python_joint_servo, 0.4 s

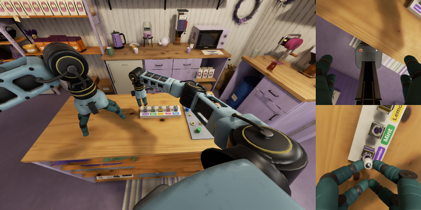R joints 70 28 -69 59 -111 90 39, 589 -216 117, 0 0 -100, -98 19 0, 11, tips 19 -13 131, 19 13 131, -19 6 131, -19 -6 131. L joints 104 18 -86 96 -76 97 -10, 409 8 313, 0 0 -100, 0 -100 0, 112, tips 19 66 131, 19 -66 131, -19 -66 131, -19 66 131. Torso joints 834. Head -33 47. Camera 113 -36 636, 57 -37 -73, -54 -84 0
right.servo_j([1.213, 0.485, -1.200, 1.033, -1.937, 1.578, 0.675])
right.gripper.move(0.011)
right.move_thumb(0.019, -0.013, 0.131)
right.move_index(0.019, 0.013, 0.131)
right.move_middle(-0.019, 0.006, 0.131)
right.move_ring(-0.019, -0.006, 0.131)
left.servo_j([1.813, 0.309, -1.502, 1.678, -1.326, 1.691, -0.179])
left.gripper.move(0.112)
left.move_thumb(0.019, 0.066, 0.131)
left.move_index(0.019, -0.066, 0.131)
left.move_middle(-0.019, -0.066, 0.131)
left.move_ring(-0.019, 0.066, 0.131)
torso.move(0.834)
head.move(-0.575, 0.821)

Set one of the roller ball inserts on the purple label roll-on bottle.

right.servo_j([1.202, 0.476, -1.205, 1.015, -1.944, 1.555, 0.669])
right.gripper.move(0.000)
right.move_thumb(0.019, -0.009, 0.129)
right.move_index(0.019, 0.006, 0.128)
right.move_middle(-0.019, -0.003, 0.127)
right.move_ring(-0.019, 0.002, 0.128)
left.servo_j([1.812, 0.309, -1.502, 1.678, -1.326, 1.691, -0.180])
